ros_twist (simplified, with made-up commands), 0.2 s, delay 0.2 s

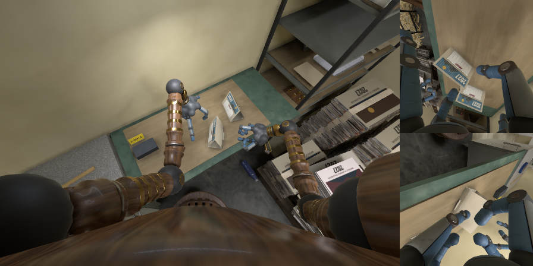R 527 -252 127, 8 74 -67, 33 62 72, 15, tips 0 0 178, 34 0 132, 0 35 132, -34 0 132. L 621 19 215, -3 -34 -94, 10 93 -35, 70, tips 0 45 178, 143 0 161, 0 -45 177, -146 0 158. Camera 98 -3 1099, 43 0 -90, 0 -100 0

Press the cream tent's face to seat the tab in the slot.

right_twist: {linear: {x: -0.004, y: -0.004, z: 0.001}, angular: {x: 0.00, y: 0.00, z: 0.00}}
right_gripper: {position: 0.015}
right_thumb: {thumb_x: 0.000, thumb_y: 0.000, thumb_z: 0.000}
right_index: {index_x: 0.000, index_y: 0.000, index_z: 0.000}
right_middle: {middle_x: 0.000, middle_y: 0.000, middle_z: 0.000}
right_ring: {ring_x: 0.000, ring_y: 0.000, ring_z: 0.000}
left_twist: {linear: {x: -0.004, y: 0.005, z: 0.001}, angular: {x: 0.00, y: 0.00, z: 0.00}}
left_gripper: {position: 0.070}
left_thumb: {thumb_x: 0.000, thumb_y: 0.000, thumb_z: 0.000}
left_index: {index_x: 0.000, index_y: 0.000, index_z: 0.000}
left_middle: {middle_x: 0.000, middle_y: 0.000, middle_z: 0.000}
left_ring: {ring_x: 0.000, ring_y: 0.000, ring_z: 0.000}
